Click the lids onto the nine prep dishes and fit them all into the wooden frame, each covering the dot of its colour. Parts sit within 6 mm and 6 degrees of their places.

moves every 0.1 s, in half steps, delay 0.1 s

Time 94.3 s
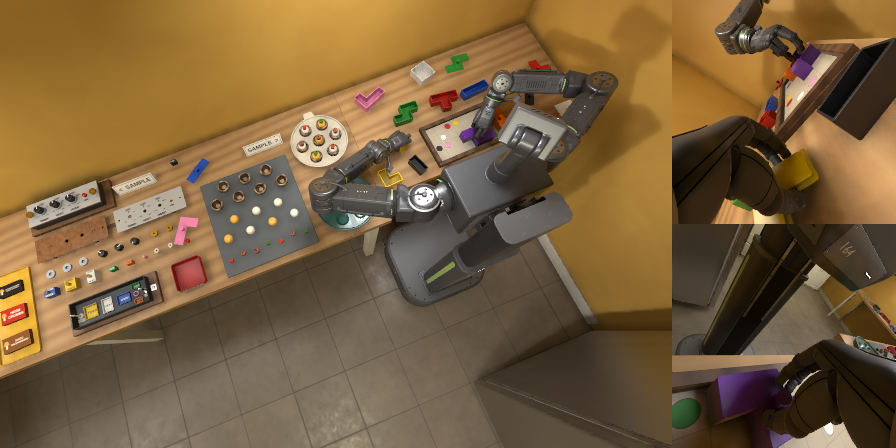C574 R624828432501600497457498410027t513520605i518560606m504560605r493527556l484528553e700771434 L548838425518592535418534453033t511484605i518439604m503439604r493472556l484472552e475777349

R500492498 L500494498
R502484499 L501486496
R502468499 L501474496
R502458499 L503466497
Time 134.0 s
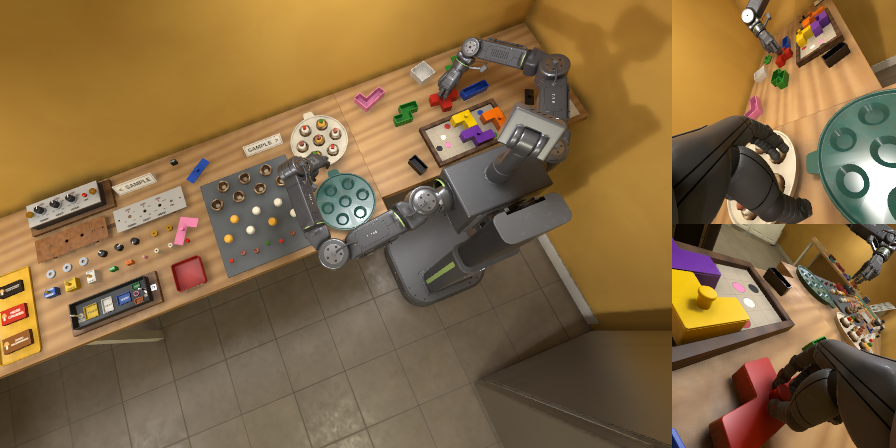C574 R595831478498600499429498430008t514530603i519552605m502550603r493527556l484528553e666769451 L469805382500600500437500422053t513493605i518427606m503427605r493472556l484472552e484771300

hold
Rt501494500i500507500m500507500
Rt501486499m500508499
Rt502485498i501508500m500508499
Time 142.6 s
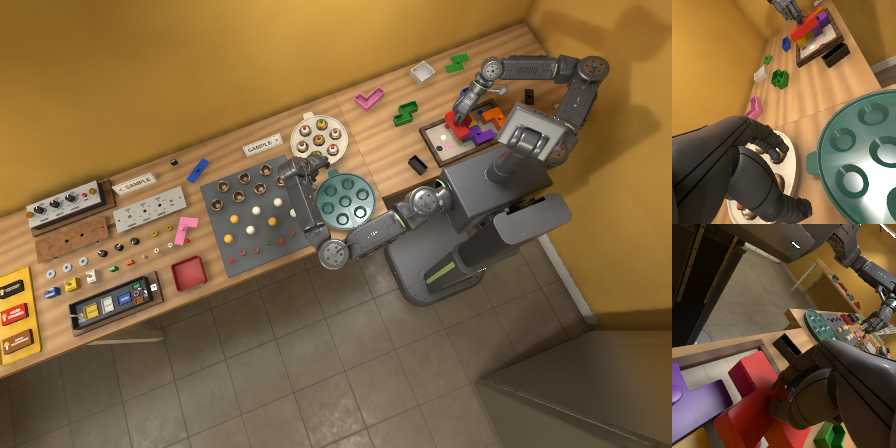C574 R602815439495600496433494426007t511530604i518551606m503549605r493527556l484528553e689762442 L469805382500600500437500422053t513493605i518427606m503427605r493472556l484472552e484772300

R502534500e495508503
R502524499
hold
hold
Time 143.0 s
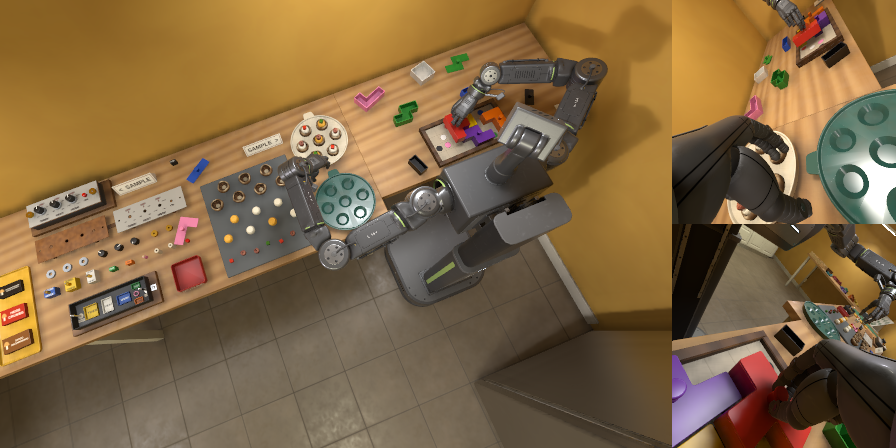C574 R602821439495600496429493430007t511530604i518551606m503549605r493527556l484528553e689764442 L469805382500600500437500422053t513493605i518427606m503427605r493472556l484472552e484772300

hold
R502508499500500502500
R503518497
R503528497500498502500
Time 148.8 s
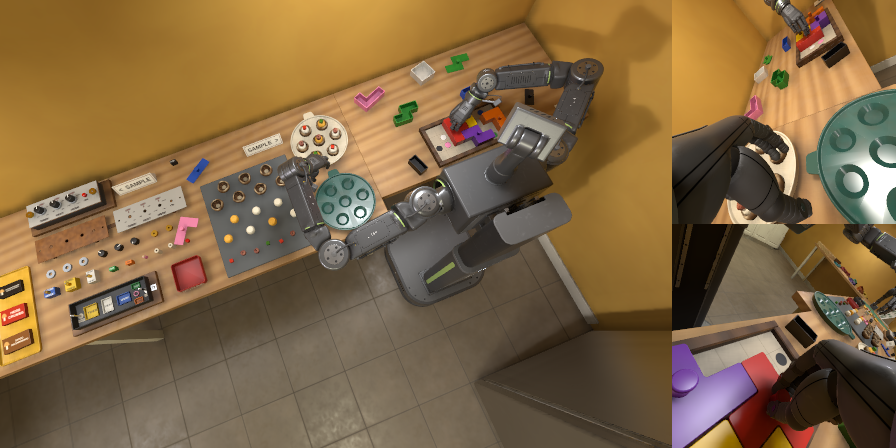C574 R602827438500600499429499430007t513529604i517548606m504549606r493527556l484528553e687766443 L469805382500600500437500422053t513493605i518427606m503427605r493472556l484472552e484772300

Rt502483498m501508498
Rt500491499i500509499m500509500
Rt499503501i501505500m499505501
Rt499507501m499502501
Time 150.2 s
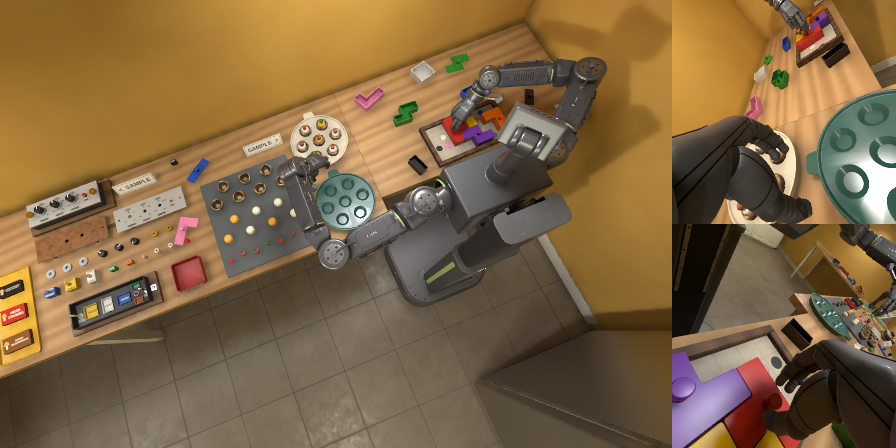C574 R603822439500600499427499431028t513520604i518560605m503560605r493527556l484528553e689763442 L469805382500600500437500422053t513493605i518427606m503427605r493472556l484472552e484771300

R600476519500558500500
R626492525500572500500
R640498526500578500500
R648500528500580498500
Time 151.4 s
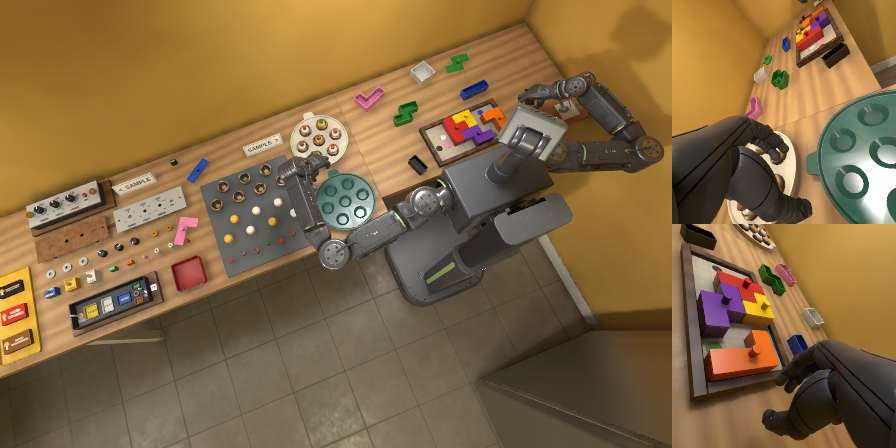C574 R669816452499600501414499551028t513520604i518560605m503560605r493527556l484528553e725778377 L469805382500600500437500422053t513493605i518427606m503427605r493472556l484472552e484771300

R649500531500582498500e496504443
R651504531501582496500e496500458
R649514529499582496500e498494475
R635536527499578498500e498500483
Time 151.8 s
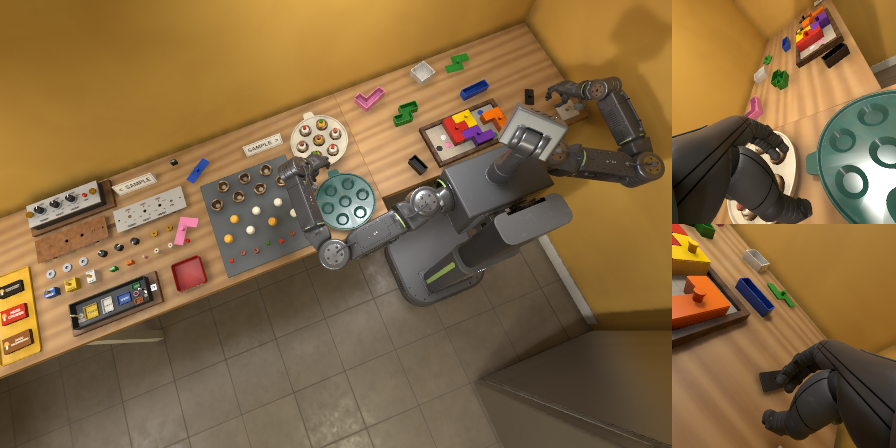C574 R694817457499600501448499585028t513520604i518560605m503560605r493527556l484528553e724780366 L469805382500600500437500422053t513493605i518427606m503427605r493472556l484472552e484771300

R616556523500570498500
R586560517500552498500
R559550513501536496500
R531530508
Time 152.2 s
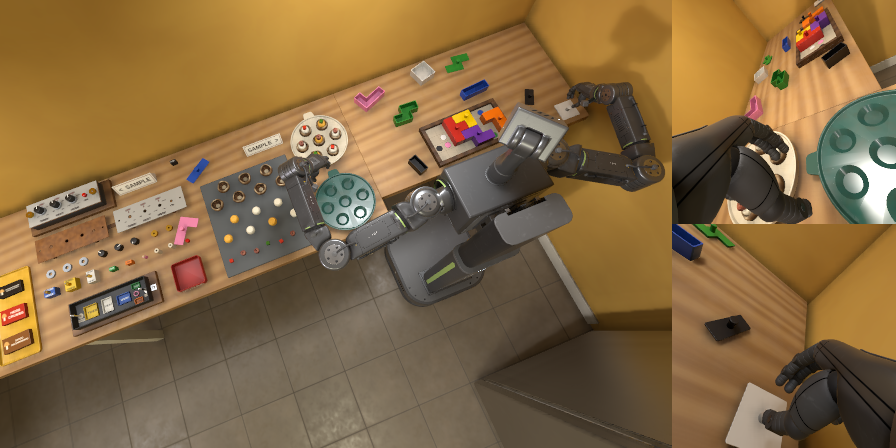C574 R715824461499600500488500599027t513520604i518560605m503560605r493527556l484528553e724780364 L469804382500600500437500422053t513493605i518427606m503427605r493472556l484472552e484771300

hold
hold
hold
hold
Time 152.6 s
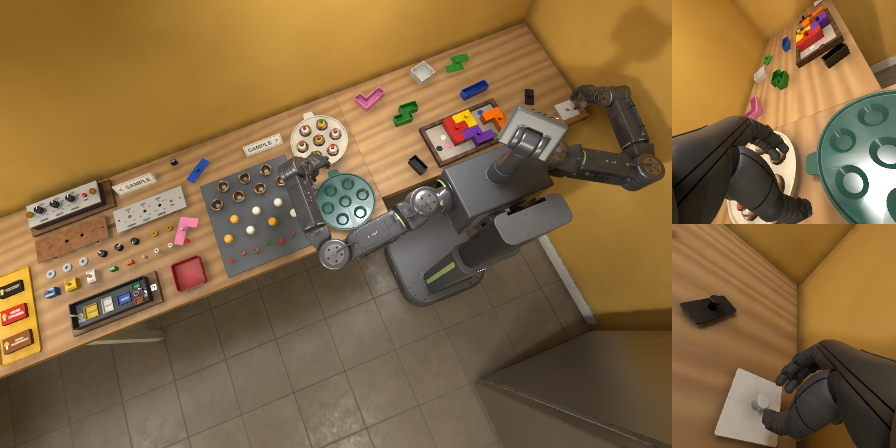C574 R719828462501600500495500600027t513520604i518560605m503560605r493527556l484528553e724780365 L469805382500600500437500422053t513493605i518427606m503427605r493472556l484472552e484771300

hold
hold
R498498501
hold
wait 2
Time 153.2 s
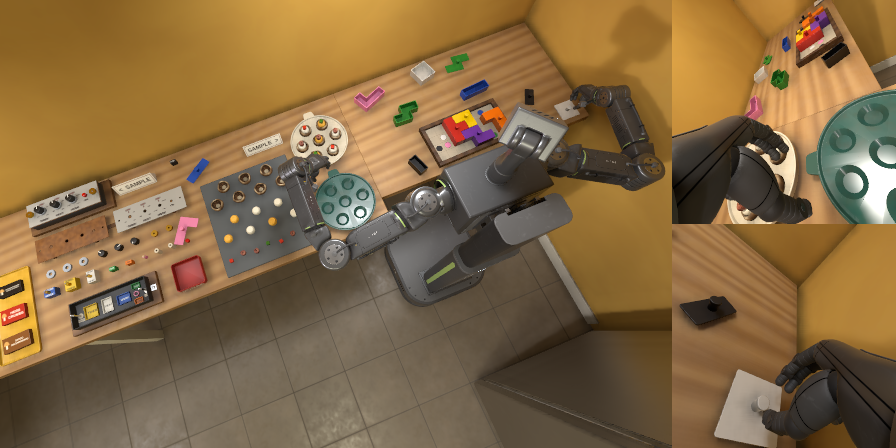C574 R719828462501600500495500600027t513520604i518560605m503560605r493527556l484528553e724780365 L469805382500600500437500422053t513493605i518427606m503427605r493472556l484472552e484771300

R498518500500502502500
R498534501
R498542501
R498536500
R500528498
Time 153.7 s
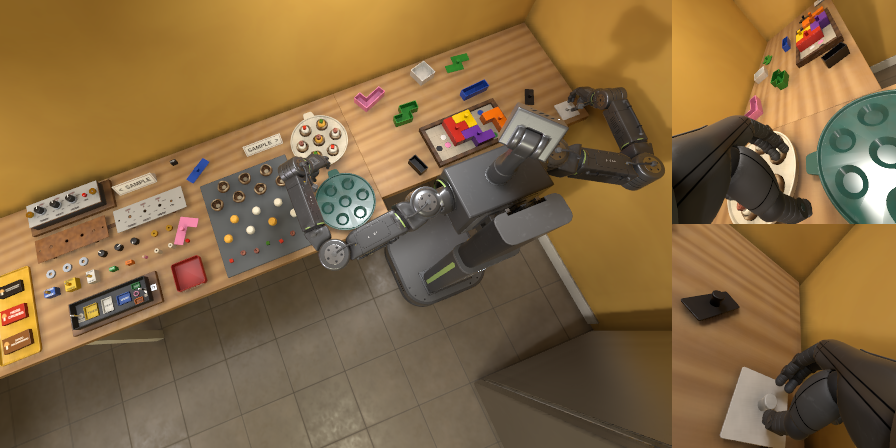C574 R718832462500600500496500600027t513520604i518560605m503560605r493527556l484528553e724780366 L469805382500600500437500422053t513493605i518427606m503427605r493472556l484472552e484771300

R500522498e498512500
Re498512500
R500506500
hold
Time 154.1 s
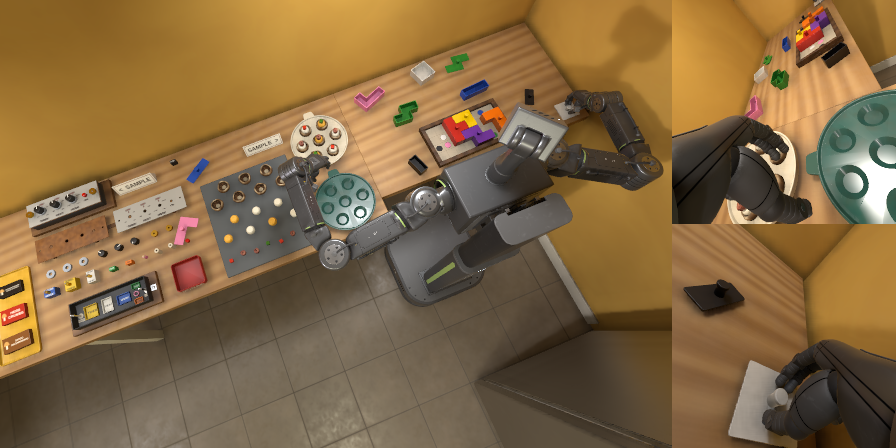C574 R718837462500600500496500600027t513520604i518560605m503560605r493527556l484528553e724781366 L469805382500600500437500422053t513493605i518427606m503427605r493472556l484472552e484771300

hold
hold
Rt500510501i500492501m500491501
hold
Rt500509500i500490499m500490500
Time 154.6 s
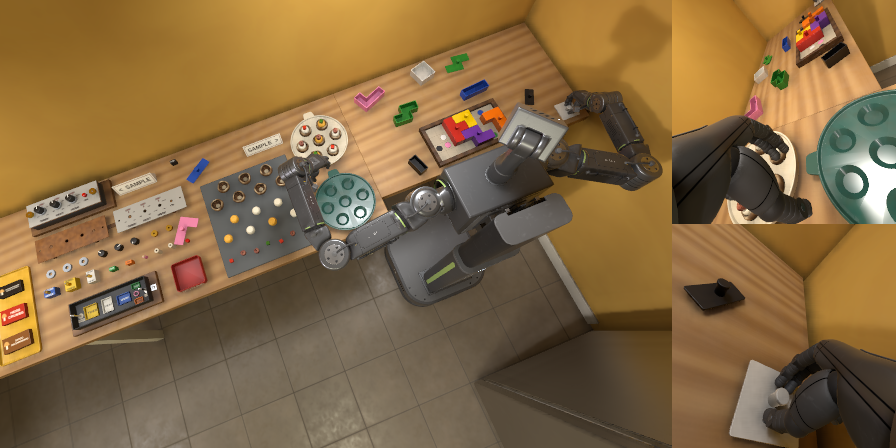C574 R718837462500600500496500600020t513523605i518556606m503556606r493527556l484528553e724781366 L469805382500600500437500422053t513493605i518427606m503427605r493472556l484472552e484771300

hold
hold
Rt499503499i500496499
Rt499505498i500495499
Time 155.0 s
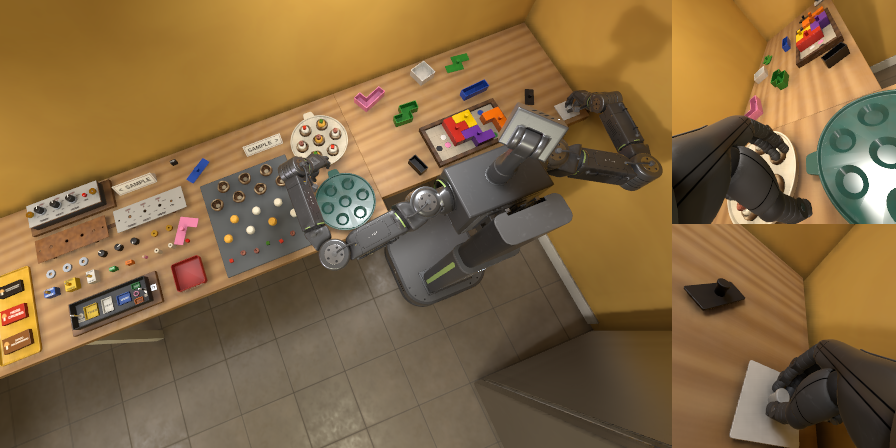C574 R718837462500600500496500600009t513528605i518550605m503549605r493527556l484528553e724781366 L469805382500600500437500422053t513493605i518427606m503427605r493472556l484472552e484771300

Rt499506498i500494499
Rt500507497i499493498m500498499
Rt501508498
Rt502509498m500497499
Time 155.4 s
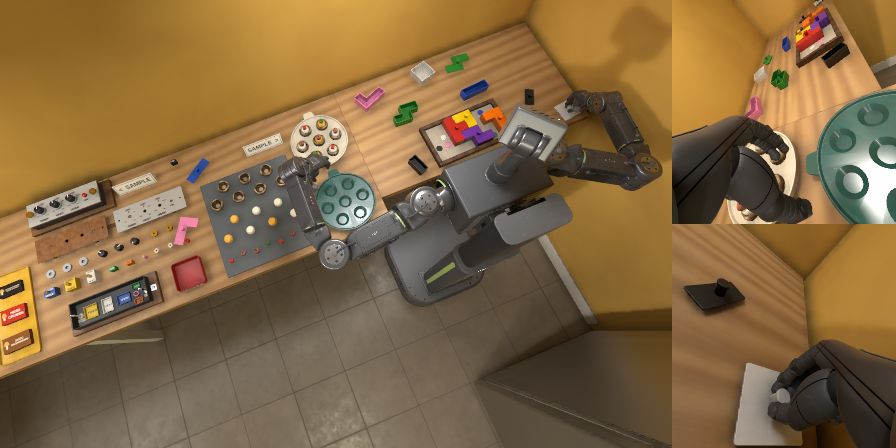C574 R718837462500600500496500600008t511529604i518549606m503549605r493527556l484528553e724781366 L469805382500600500437500422053t513493605i518427606m503427605r493472556l484472552e484771300

hold
hold
R500480500
R496460501
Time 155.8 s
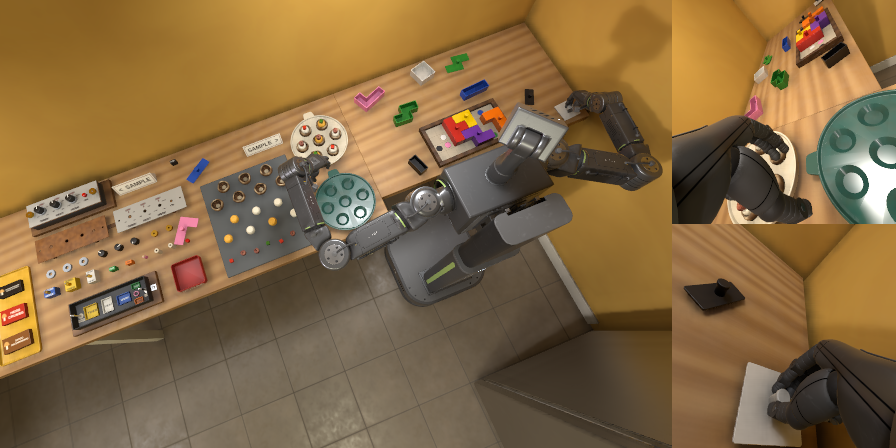C574 R718837462500600500496500600007t512529605i517549606m503549605r493527556l484528553e724781366 L469805382500600500437500422053t513493605i518427606m503427605r493472556l484472552e484771300

R483432504500498500500
R467418510
R439428520500496500500
R412454530502494500500e505494538
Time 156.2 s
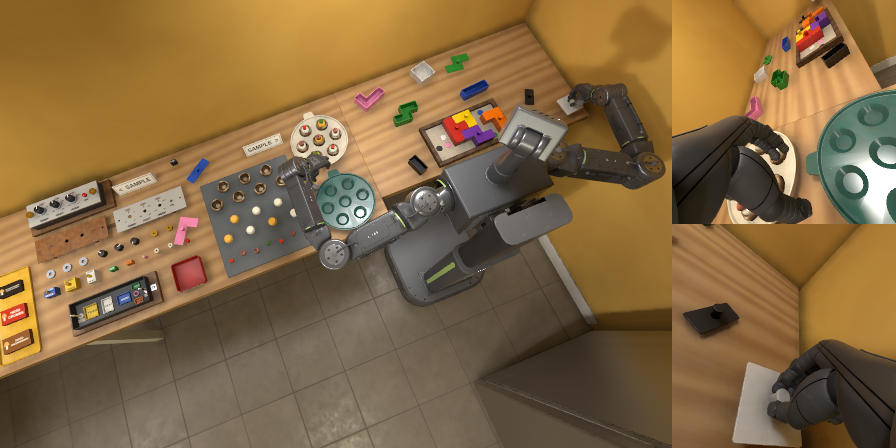C574 R715826464500600500495500600007t512529605i517549606m503549605r493527556l484528553e724779366 L469804382500600500437500422053t513493605i518427606m503427605r493472556l484472552e484771300

R388480538502494500500e504496559
R372494542502492500500e504490573
R365498545500492500500e500486593
R361500544500492500500
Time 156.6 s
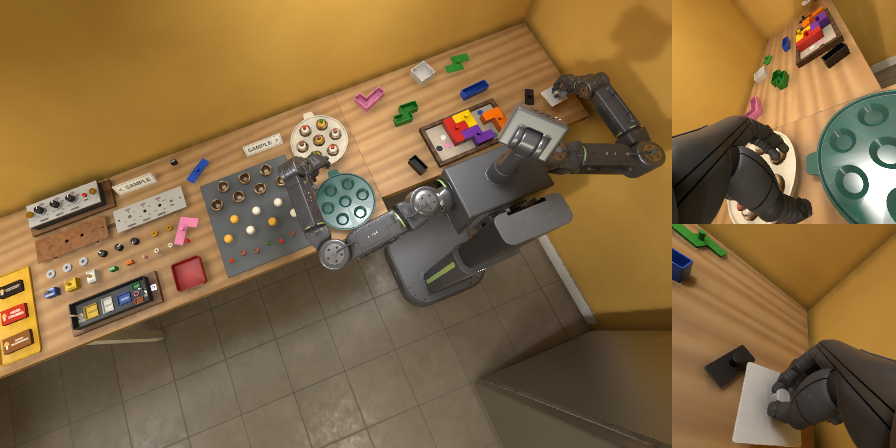C574 R696822470500600501492499600007t512529605i517549606m503549605r493527556l484528553e725778375 L469805382500600500437500422053t513493605i518427606m503427605r493472556l484472552e484771300

R361498544502492500500
R361500544502492500500
R361500544502492500500
R363498544502492500500
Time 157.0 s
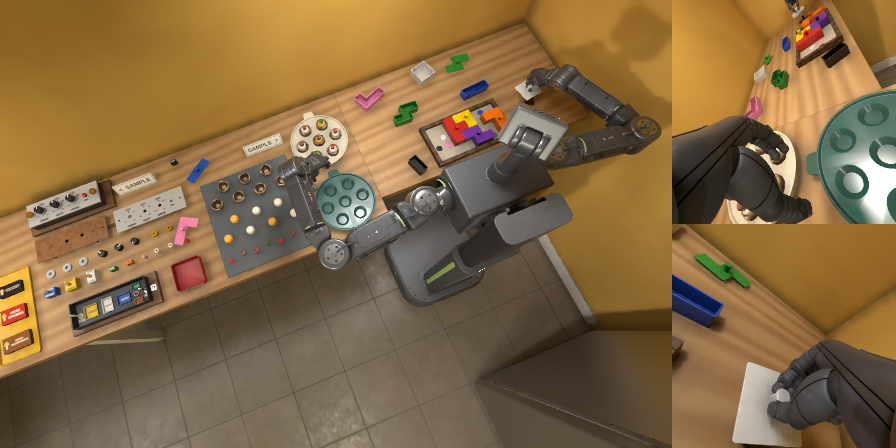C574 R672822478501600501487499599007t512529605i517549606m503549605r493527556l484528553e723773394 L469805382500600500437500422053t513493605i518427606m503427605r493472556l484472552e484771300

R363498544504492501500
R363498544504490501500
R361498544502490500500
R361498544502492500500
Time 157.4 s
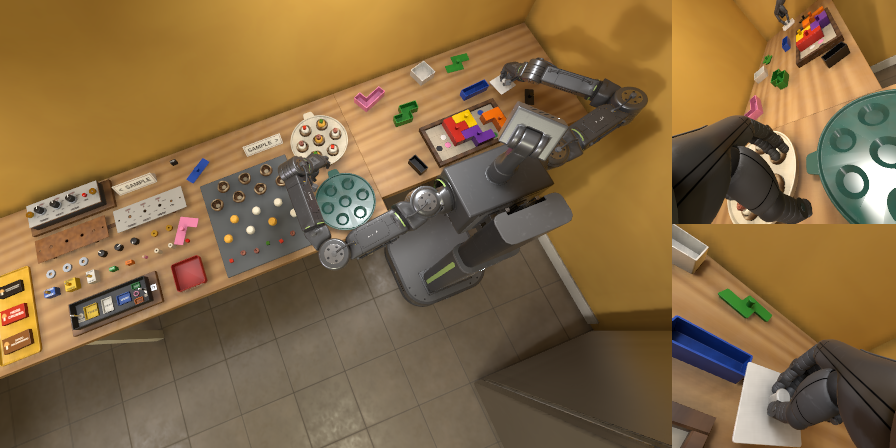C574 R648822486501600502482498598007t512529605i517549606m503549605r493527556l484528553e715767416 L469805382500600500437500422053t513493605i518427606m503427605r493472556l484472552e484771300

R361498544502492500500
R363498544502492500500e389478598
R363496544502492500500e388480586
R363496544504492501500e382486576
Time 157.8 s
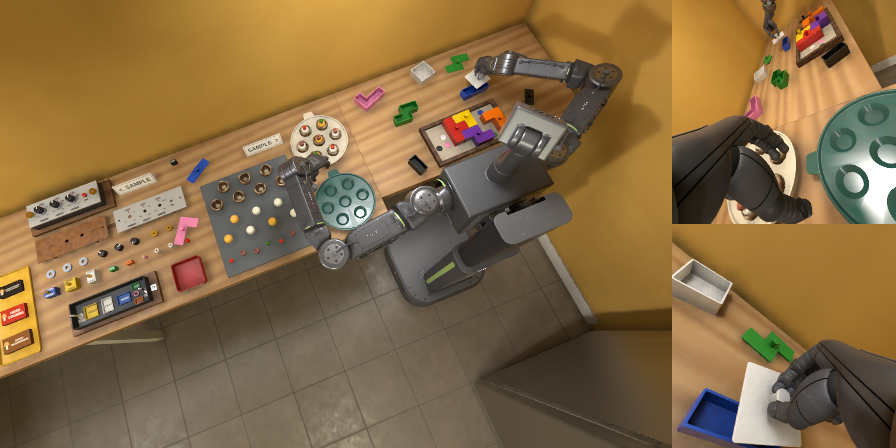C574 R624822494501600502477498597007t512529605i517549606m503549605r493527556l484528553e698763435 L469805382500600500437500422053t513493605i518427606m503427605r493472556l484472552e484771300

R363496544504492501500e376492566
R363498544502492500500e371494556
R365496545502492500500
R368496543501492502500
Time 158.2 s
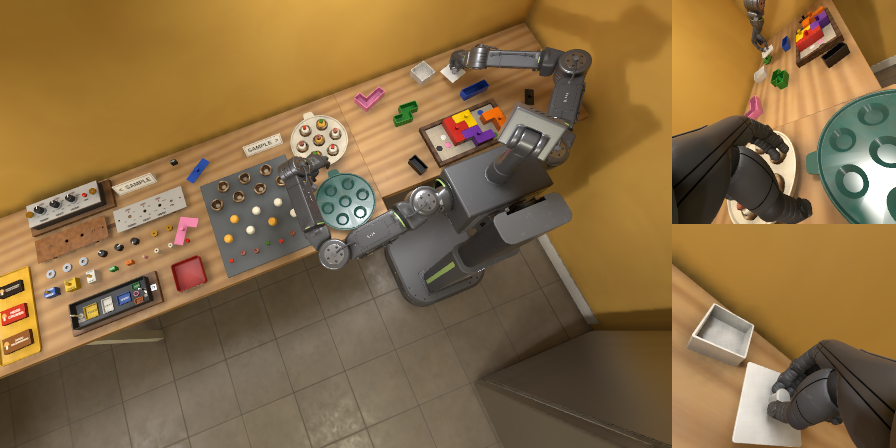C574 R600822502502600503473497596007t512529605i517549606m503549605r493527556l484528553e677761448 L469805382500600500437500422053t513493605i518427606m503427605r493472556l484472552e484771300

R381500540503492503500
R399502535
R428510525504496501500
R454514518
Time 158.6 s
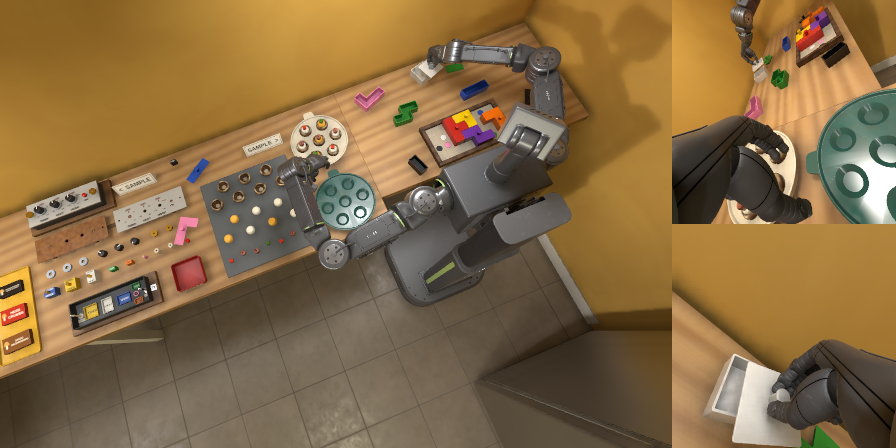C574 R579822509501600504469496595007t512529605i517549606m503549605r493527556l484528553e656763453 L469805382500600500437500422053t513493605i518427606m503427605r493472556l484472552e484771300

R479514509502498500500
R495506505
hold
hold
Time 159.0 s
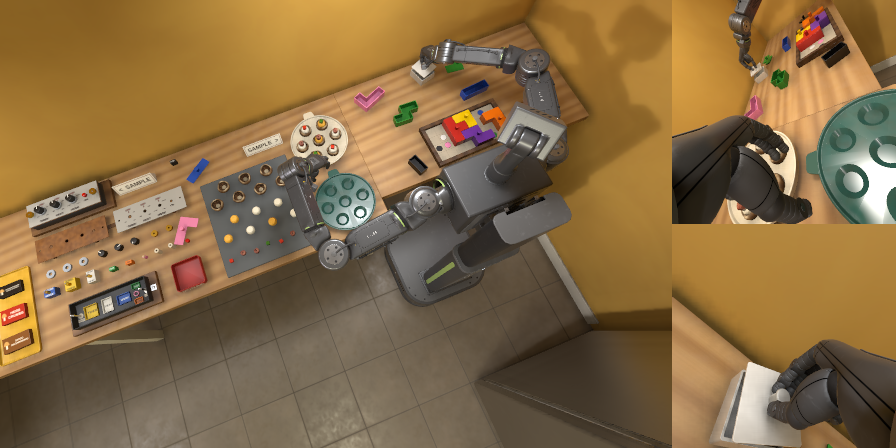C574 R574825511501600505468496595007t512529605i517549606m503549605r493527556l484528553e648765453 L469805382500600500437500422053t513493605i518427606m503427605r493472556l484472552e484771300

hold
hold
R504498499
R506498500
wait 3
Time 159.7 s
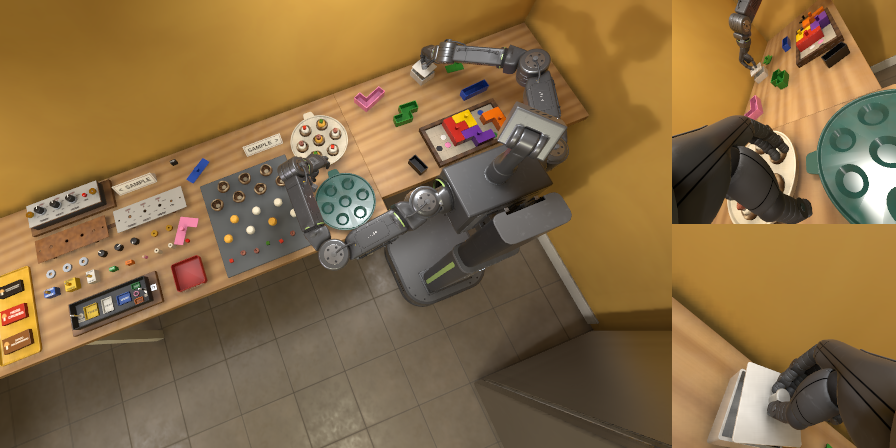C574 R575825511501600505468496595007t512529605i517549606m503549605r493527556l484528553e649765453 L469805382500600500437500422053t513493605i518427606m503427605r493472556l484472552e484771300

R502510499497510503500
R502522499495518505500e484508500
R500532498
R500530500
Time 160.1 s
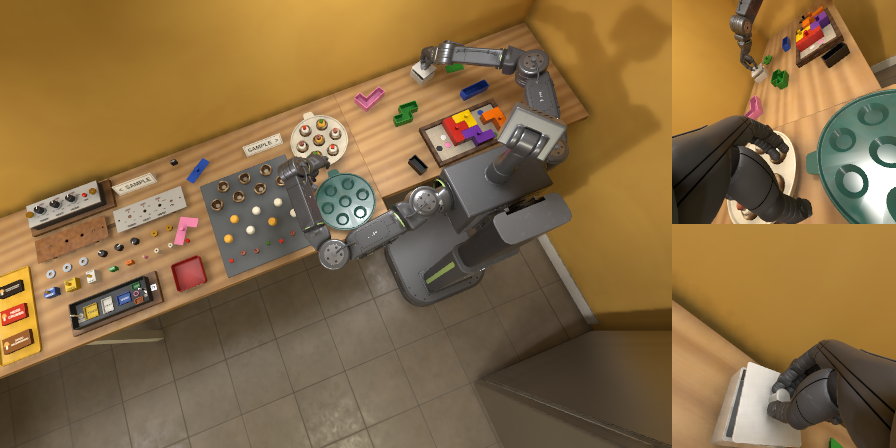C574 R575827511499600503474497596007t512529605i517549606m503549605r493527556l484528553e648766453 L469805382500600500437500422053t513493605i518427606m503427605r493472556l484472552e484772300

R502520499
hold
hold
hold
